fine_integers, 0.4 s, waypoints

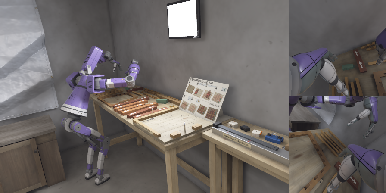R 494 -193 175, 0 0 -100, 1 100 0, 71, tips 15 -12 123, 15 104 124, 6 43 74, -10 40 66. L 507 5 267, 0 0 -100, -100 0 0, 96, tips 15 12 123, 21 -106 124, 4 -106 125, -13 -107 122. Base. Camera -1188 -2056 703, 68 67 -28, 68 -73 -10
49447,-19258,17513,111,31393,37,7080,1518,-1201,12307,1513,10421,12401,605,4338,7415,-1030,4043,6604,50738,470,26685,22204,-22215,1,9600,1508,1200,12308,2107,-10569,12422,399,-10624,12529,-1252,-10687,12155,0,0,0

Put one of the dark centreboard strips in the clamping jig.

57318,-14822,13209,2587,31337,38,4442,1520,436,12442,1515,8372,12550,607,4338,7404,-1029,4044,6594,50795,494,26660,22197,-22215,2,9600,1508,1200,12308,2107,-10569,12422,399,-10624,12529,-1252,-10687,12155,-32,-7,1
